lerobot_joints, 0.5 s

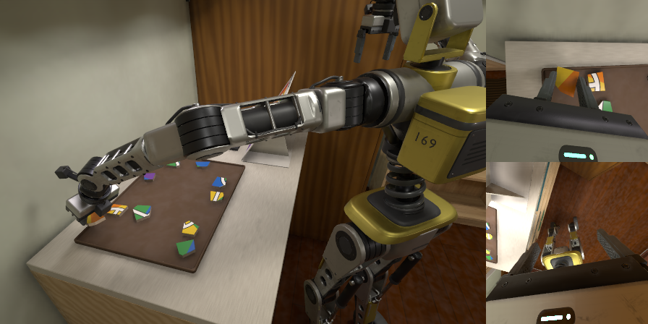R joints 110 34 -66 110 -59 115 -93, 321 -118 1258, 0 0 -100, 0 -100 0, 110. L joints 74 96 -113 52 -49 31 -22, 267 802 928, 41 33 -85, 63 -78 0, 40. Torso joints 484. Base. Camera -375 604 1441, 78 -30 -54, -36 -93 0
{"right_j1.pos": 110.0, "right_j2.pos": 33.6, "right_j3.pos": -65.7, "right_j4.pos": 109.7, "right_j5.pos": -59.5, "right_j6.pos": 115.5, "right_j7.pos": -93.0, "right_grip.pos": 100, "left_j1.pos": 74.0, "left_j2.pos": 96.1, "left_j3.pos": -113.0, "left_j4.pos": 52.0, "left_j5.pos": -48.9, "left_j6.pos": 30.7, "left_j7.pos": -22.4, "left_grip.pos": 36, "t1.pos": 483.6, "forward.pos": 0.0, "left.pos": 0.0, "turn_left.pos": 0.0}

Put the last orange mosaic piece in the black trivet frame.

{"right_j1.pos": 110.0, "right_j2.pos": 33.7, "right_j3.pos": -65.7, "right_j4.pos": 109.7, "right_j5.pos": -59.5, "right_j6.pos": 115.5, "right_j7.pos": -93.0, "right_grip.pos": 100, "left_j1.pos": 72.9, "left_j2.pos": 97.3, "left_j3.pos": -110.8, "left_j4.pos": 55.4, "left_j5.pos": -53.4, "left_j6.pos": 29.9, "left_j7.pos": -18.2, "left_grip.pos": 27, "t1.pos": 483.6, "forward.pos": 0.0, "left.pos": 0.0, "turn_left.pos": 0.0}
